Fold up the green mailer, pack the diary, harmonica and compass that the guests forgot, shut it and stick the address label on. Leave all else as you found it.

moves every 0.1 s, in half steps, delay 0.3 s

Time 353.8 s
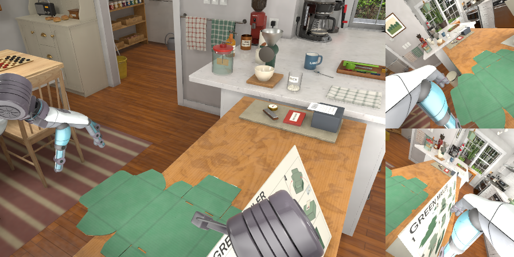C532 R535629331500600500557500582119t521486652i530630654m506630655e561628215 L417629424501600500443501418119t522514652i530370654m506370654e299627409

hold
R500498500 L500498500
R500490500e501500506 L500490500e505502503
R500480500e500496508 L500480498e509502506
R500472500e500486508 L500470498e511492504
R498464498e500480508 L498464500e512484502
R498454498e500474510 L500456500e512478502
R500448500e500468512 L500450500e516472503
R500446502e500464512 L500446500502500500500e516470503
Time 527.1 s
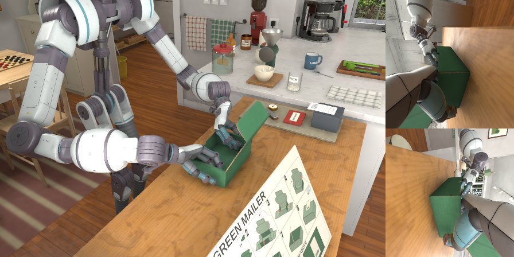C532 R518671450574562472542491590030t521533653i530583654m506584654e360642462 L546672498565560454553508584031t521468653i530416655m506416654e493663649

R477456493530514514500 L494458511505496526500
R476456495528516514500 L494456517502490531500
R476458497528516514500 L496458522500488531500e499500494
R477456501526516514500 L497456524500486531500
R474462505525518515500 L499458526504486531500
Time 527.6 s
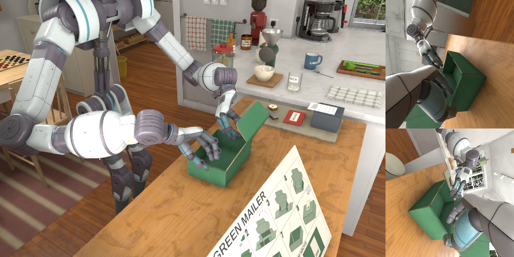C532 R513657451559577477552485584030t521533653i530583654m506584654e360632454 L545662499554571455556509582031t521468653i530416655m506416654e503656646

R474466509523522515500 L503462533508490530500
R471468510521524515500 L510464541510492529500
R470470514520524514500 L516470550515496528500
R472470517517524516500 L523476558521500527500
R472470519517524516500 L528478563523504525500
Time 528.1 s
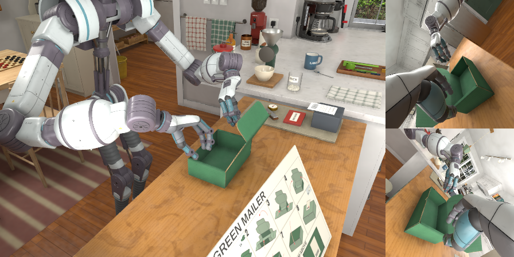C532 R505645452543590490570474567030t521533653i530583654m506584654e356625450 L543649507534586463540523589031t521468653i530416655m506416654e505654645

R472470517519524516500 L530482563526504524500
R472472517520526514500 L530484563526504524500
R470472514518526514500 L530482561526506524500
R475478513514520513500 L524484550521504519500
L513492525
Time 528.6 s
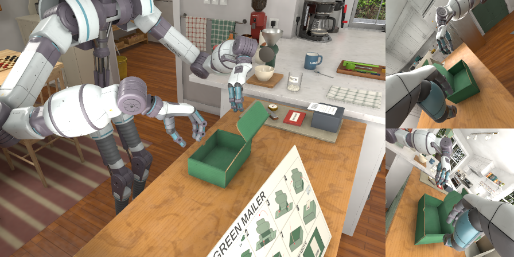C532 R496637456528596498587476544030t521533653i530583654m506584654e350618447 L548643524511597479535515592031t521468653i530416655m506416654e515644649

R498500502504502503500 L505502507505500503500
R500500500502500500500
R500498498 L500500498
hold
hold
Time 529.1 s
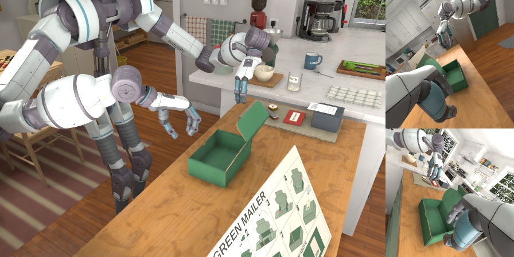C532 R491633459519598504594480529030t521533653i530583654m506584654e347613445 L552640534498600493536507593031t521468653i530416655m506416654e521637649

R496500501 L498502502
hold
R496500499
L500502500
hold
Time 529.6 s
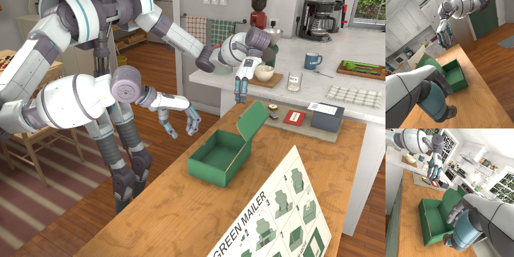C532 R490633459520598504594480529030t521533653i530583654m506584654e347613445 L552640534498600493536507593031t521468653i530416655m506416654e521637649

hold
B501498500
B503492500
R500500498 B505484500
B508477500
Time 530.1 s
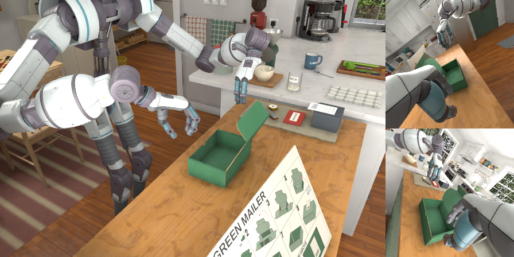C532 R490633459520598504594480529030t521533653i530583654m506584654e346612445 L552640534498600493536507593031t521468653i530416655m506416654e521637650

B510472500
B511469500
B510470500
B509475500
B507481500
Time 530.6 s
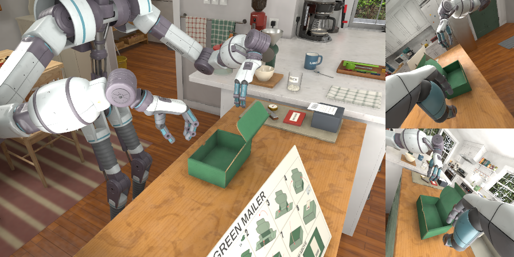C532 R488632449520598504594480529030t521533653i530583654m506584654e345612435 L550640525498600493536507593031t521468653i530416655m506416654e519637640

B504488500
hold
hold
hold
hold
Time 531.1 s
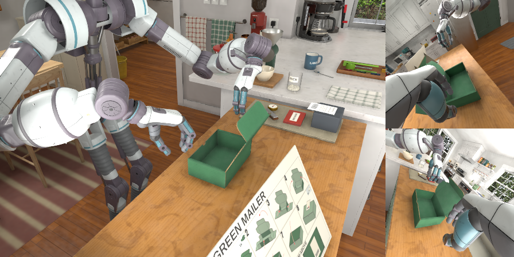C532 R486633436520598504594480529030t521533653i530583654m506584654e342612422 L548640511498600494536507593031t521468653i530416655m506416654e517637627

hold
hold
hold
hold
hold
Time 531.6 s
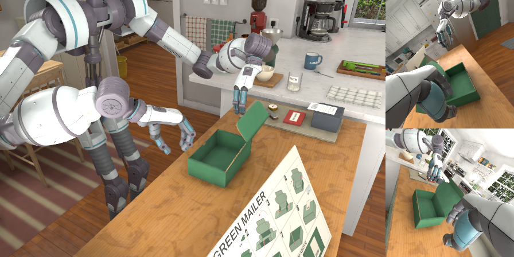C532 R486632437520598504594480529030t521533653i530583654m506584654e342613422 L548640512498600493536507593031t521468653i530416655m506416654e517637627

hold
Lt500501500i500498500
Lt499513502i500483500m500492501
Lt499537501i500460496m500474500
Lt499558489i500442485m500446490
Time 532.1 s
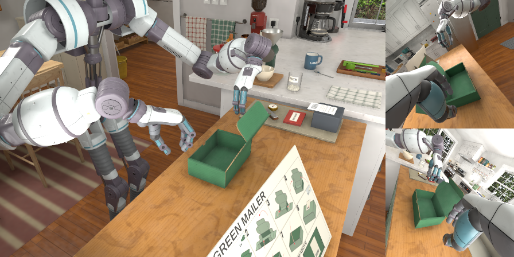C532 R486632436520598504594480529030t521533653i530583654m506584654e342612422 L548640512498600493536507593031t521468653i530416655m506416654e517637627

Lt499556479i500444476m500441481
Lt499538479m500454479
Lt501520485
Lm500490493
Lt502503496
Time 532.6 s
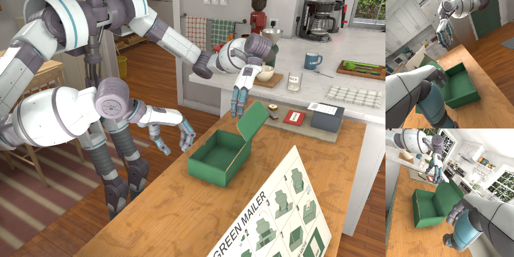C532 R486633436520598504594480529030t521533653i530583654m506584654e342612422 L548640512498600493536507593119t520525646i530356641m505364646e517637627

hold
L503504513t500493507i500502502m500503503
L516516550504506499500t500487511i500505506m500506507
L532528584507510497500t500489509i500508508m500509509
L548530596507510497500t500491506i500510509m500511509
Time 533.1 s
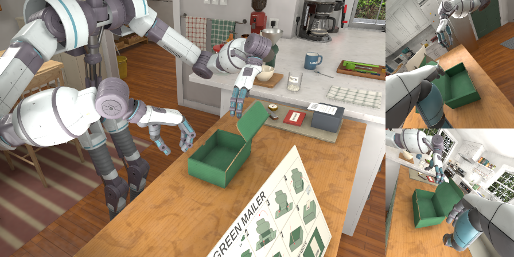C532 R486633436520598504594480529030t521533653i530583654m506584654e342612422 L548640512498600493536507593119t521545630i530341631m505340631e517637627

L559524588506508499500t500492505i500511509m500511508
L577512571504506499500t500493504i500511509m500511508
L593504554502504500500i500509506m500505504
L601498543502504500500t500497502i500506504m500505504
L604496538t500498501i500504502m500504502
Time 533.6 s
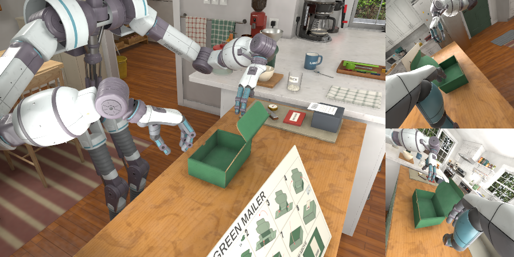C532 R486633436520598504594480529030t521533653i530583654m506584654e342613422 L556646530500600498542502591119t521531642i530350640m505351642e517635640

L604494538500502500500t500497502
L604494538t500500499i500505502m500504501
L604494538t500506496i500501500m501500500
L605496536500502498500t500501500m500500501
L605502536t500496501i500501500
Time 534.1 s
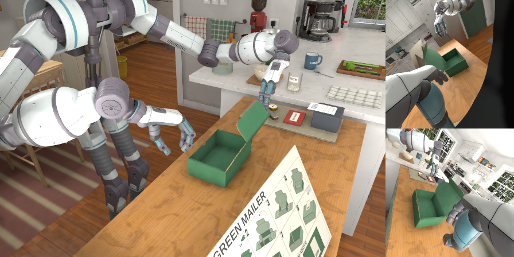C532 R486633436520598504594480529030t521533653i530583654m506584654e342612422 L582646543499600498546502589119t521523646i530362649m505361650e524625638

L595516534500502498500t500485505i500508503m500504501
L574544526t501477506i499515505m500508501
L550568516t500504499i500496499m500499499
L525568507t500509498i500493498m500499501
L510550502t500512497i500490497m500495499
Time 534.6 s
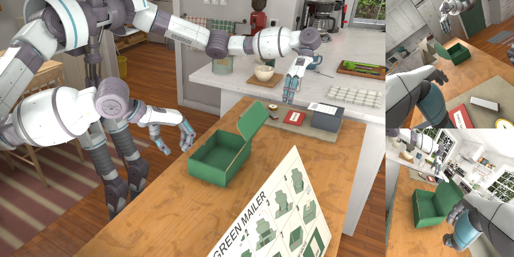C532 R486633436520598504594480529030t521533653i530583654m506584654e342612422 L612647555497600497548504588119t521519647i530367650m506364651e533609626

L502526500
L500508500
hold
hold
L506532501
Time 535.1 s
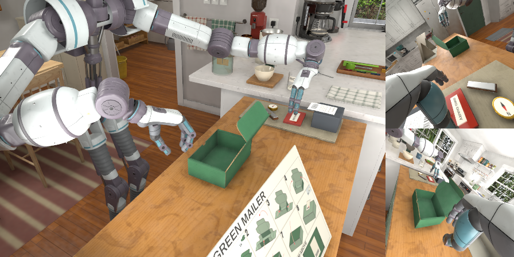C532 R486633436520598504594480529030t521533653i530583654m506584654e342613422 L619661558498600497548504588119t521520648i530364650m506364651e534606619

L509558504
L506566501
L504554499
L502540500
L500528502
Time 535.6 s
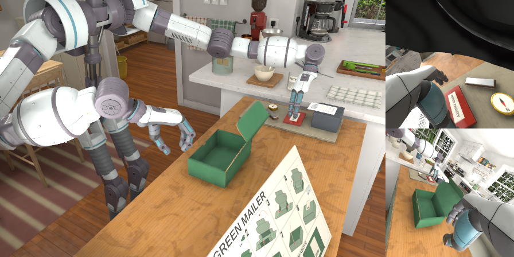C532 R486633436520598504594480529030t521533653i530583654m506584654e342613422 L620668558498600497548503588119t521521648i530363650m506363650e534606616

L498514500
L500506500
hold
hold
Lt500498501i500503502m500501501
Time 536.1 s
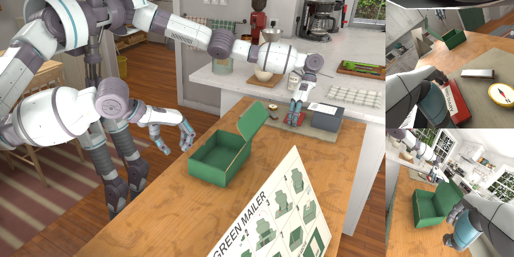C532 R486632436520598504594480529030t521533653i530583654m506584654e342612422 L621677558499600498548503588119t521522647i530363650m506363650e534605611

Lt500495503i500507504m500504503
Li500508504
Lt500494503i500503501m500506503
Lt500493503m500507503
Lm500507502
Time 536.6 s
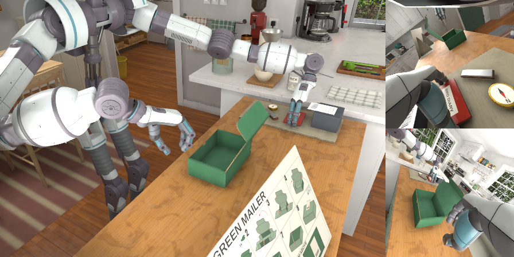C532 R486633436520598504594480529030t521533653i530583654m506584654e342613422 L621677558499600497548503588119t521521649i530366652m506363651e534605610

L502508502t500491504m500508502
Lt500490503
hold
Lt500492503m500507501
Lt500493502
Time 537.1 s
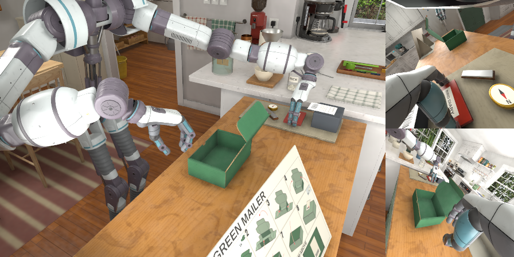C532 R486633436520598504594480529030t521533653i530583654m506584654e342613422 L621676558498600497548504588119t522519650i529370653m506365653e535605610

hold
Lt500497501
Lt500498501
hold
Lt500491503i500505502m500502501
hold
Lt500491503m500503501
L502508502m500504501
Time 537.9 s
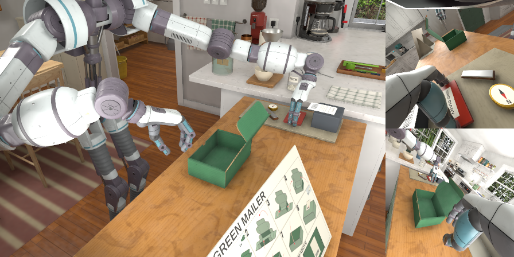C532 R486633436520598504594480529030t521533653i530583654m506584654e342613422 L621676558499600497548503588119t522518650i529372654m506368653e535605610

hold
L500506502
hold
L500504502
hold
hold
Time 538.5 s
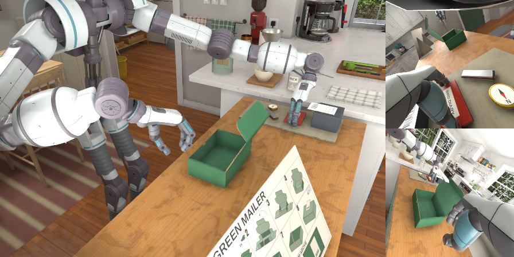C532 R486633436520598504594480529030t521533653i530583654m506584654e342613422 L621676558499600497548503588119t522516651i530372654m506367654e534606611

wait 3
L500464500
L500422500
L502398500i500507502
L496402501t500491502i500508502m500502500e508480530
L485408495
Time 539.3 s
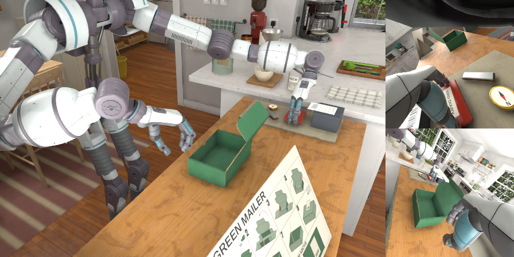C532 R486633436520598504594480529030t521533653i530583654m506584654e342613422 L621674558498600498548503588119t522515651i530372654m506370654e534607613

L471418490t500489503i499509502m500502500
L443452478
L415484468500498502500t500487504i499510503m500503501
L397502464500498502500
L395504464500498500500t501485504i500512503
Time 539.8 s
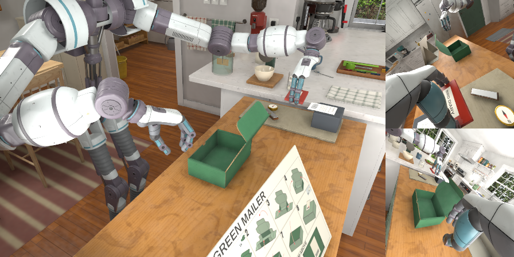C532 R486632436520598504594480529030t521533653i530583654m506584654e342612422 L616646556499600498548502588119t522515651i530373654m506372654e535605623

L397506462
L398508460500498502500t501484504i500513503m500504500e469546532
L398508460t500483504i499514503
L397508462502498502500t500482504
L398508460t500480505i499515504m500504501
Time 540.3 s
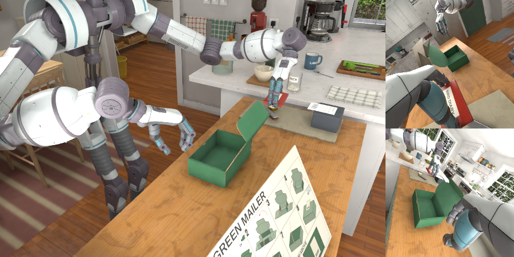C532 R486632436520598504594480529030t521533653i530583654m506584654e342612422 L590645547501600499546501589119t522514652i530372654m506372655e526622636

L401508457500498502500
L407508448t501479505i500517504m500505501
L415508435
L429510420500502502500t501477505i499517503m500506500
L443510411498504502500t501476505i499518503
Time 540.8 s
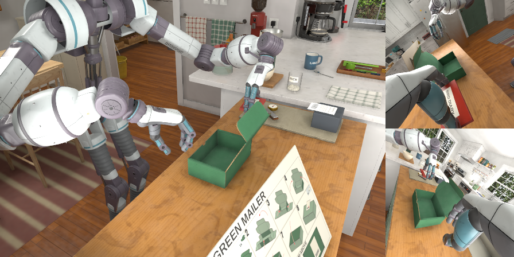C532 R486632436520598504594480529030t521533653i530583654m506584654e342613422 L562647535501600500544499590119t521514652i530373654m506372655e518632641

L450508404497506504500t501475505
L452508404
L452510404498504502500
L452510404496504499500
L454508405496504499500
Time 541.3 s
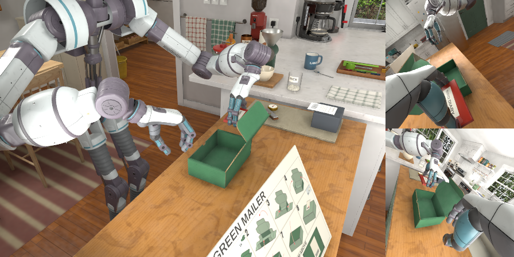C532 R486633436520598504594480529030t521533653i530583654m506584654e342613422 L546649515499600499546501589119t522514652i530373654m506373655e516638628

L454508405498504500500
L452508404498504502500
L455508411498504502500
L472506447
L491500484i499519504m500507501
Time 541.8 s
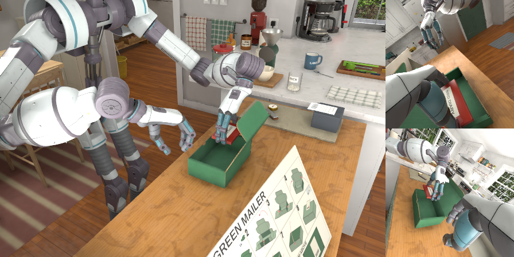C532 R486633436520598504594480529030t521533653i530583654m506584654e342612422 L532652486499600498550502587119t522514652i530373654m506373655e514639607

hold
L503500505498500500500
L502506502
L500530500
L500556500
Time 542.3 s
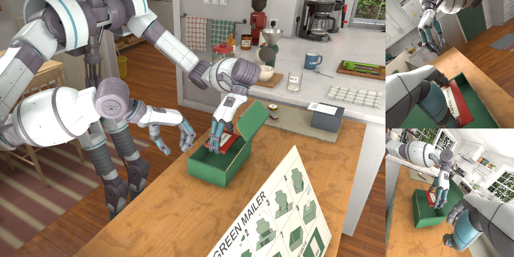C532 R486633436520598504594480529030t521533653i530583654m506584654e342613422 L527653476498600498551503586119t522514652i529373654m506373655e512639596

L500568502
L500566502
L500560500
L500554500
L500542500
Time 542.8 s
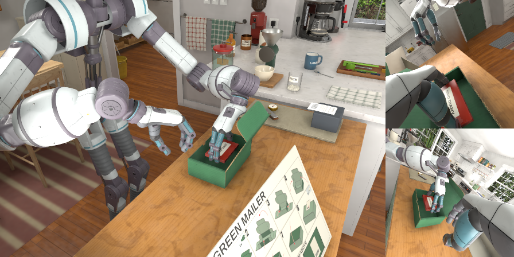C532 R486633436520598504594480529030t521533653i530583654m506584654e342613422 L527665476498600497551503586119t522514652i529373654m506373655e510643598

L498530500t499476505
L500518500
L500506502
hold
hold
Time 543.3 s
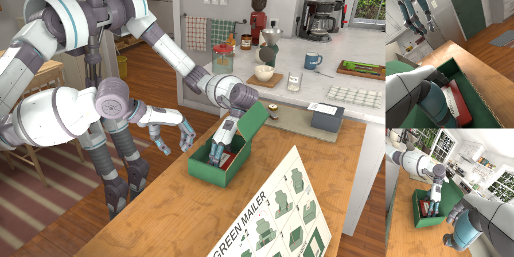C532 R486633436520598504594480529030t521533653i530583654m506584654e342612422 L527677476498600497551503586119t521514652i529373654m506373655e506647599

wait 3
L502498500
hold
L500498500
hold
hold
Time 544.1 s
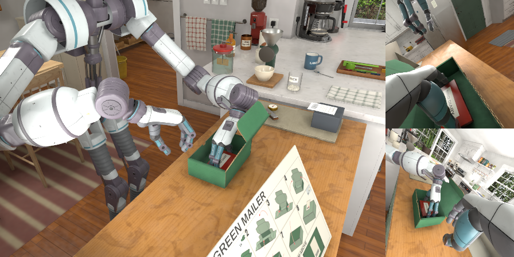C532 R486633436520598504594480529030t521533653i530583654m506584654e342613422 L527677476498600497551503586119t521514652i529373654m506373655e506647600

Lt501488503i500509502m500503500
Lt500501500i500501500m500501500
Li500499500m500499500
hold
Lt499500500i500499500m500498500
Lt500501499i500499500m500498500
Lt500505497i500495498m500494498
Lt500506496i500489495m500493496
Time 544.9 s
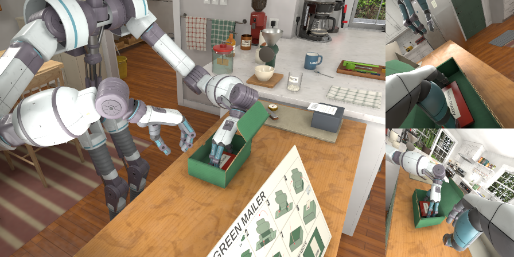C532 R486633436520598504594480529030t521533653i530583654m506584654e342613422 L527677476498600497551503586119t521516651i529372654m506372655e506647600

Lt500503498m500494497
hold
Lt501499501
hold
Lt500499499i501495497
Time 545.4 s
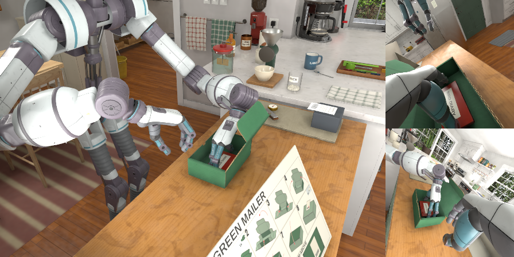C532 R486633436520598504594480529030t521533653i530583654m506584654e342613422 L527677476498600497551503586119t521522648i529366652m506364651e506647600

Lt500499500
hold
hold
L500482500
L500450500
L502428498
